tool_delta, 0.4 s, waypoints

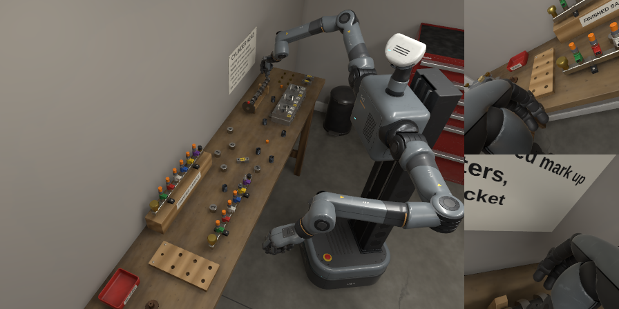R 187 1078 1745, -9 100 -3, -32 0 95, 28, tips 16 25 123, 26 69 125, 6 69 125, -13 41 67. L 154 1033 599, 0 100 0, 100 0 3, 41, tips 17 -18 124, 26 -75 124, 6 -76 125, -13 -40 67. Base. Camera 1194, 0 71 71, 100 0 0

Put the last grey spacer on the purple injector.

R441602520498501526501t500500500i500500500m500500500r500500500 Lt500500500i500500500m500500499r500500500 B500500500
